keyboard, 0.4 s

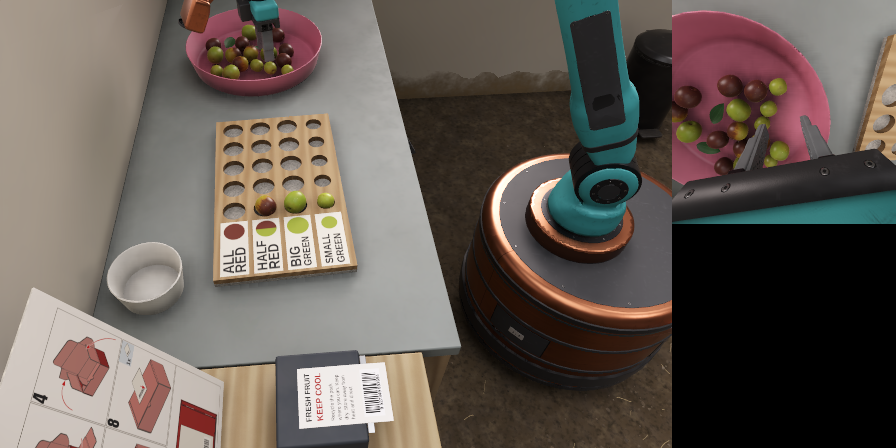R -150 637 1026, 1 100 -1, 35 -1 -94, 45. Camera 721, 0 77 64, 100 0 0

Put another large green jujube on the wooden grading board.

> a32 f1 w94 q1
